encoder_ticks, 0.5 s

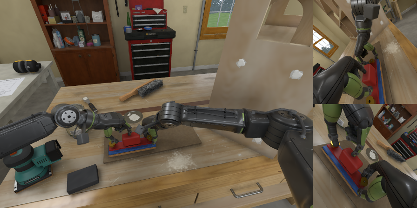R joints 79 37 -89 102 52 -61 52, 532 -82 60, 0 1 -100, 93 36 0, 33, tips 15 23 124, 23 71 126, 6 71 125, -10 40 66, -22 39 59. L joints 80 38 -87 91 103 -40 -27, 525 28 102, 7 -23 -97, -33 92 -24, 25, tips 15 -19 124, 15 -74 126, 6 -43 74, -10 -40 66, -22 -39 59. Torso joints 427. Base. Head -12 36. Camera 107 -18 552, 79 -17 -59, -21 -98 0
2947,2467,1040,3211,2640,1350,2645,33,15,23,124,23,71,126,6,71,125,-10,40,66,-22,39,59,2964,2475,1059,3086,3221,1595,1744,25,15,-19,124,15,-74,126,6,-43,74,-10,-40,66,-22,-39,59,427,0,0,2048,1912,2459

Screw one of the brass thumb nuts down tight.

2950,2485,1041,3184,2728,1431,2473,18,15,31,124,23,63,126,6,64,125,-10,40,66,-21,39,59,2962,2468,1045,3079,3211,1587,1750,23,15,-18,124,15,-69,125,6,-43,74,-10,-40,66,-21,-39,60,427,0,0,2048,1911,2458
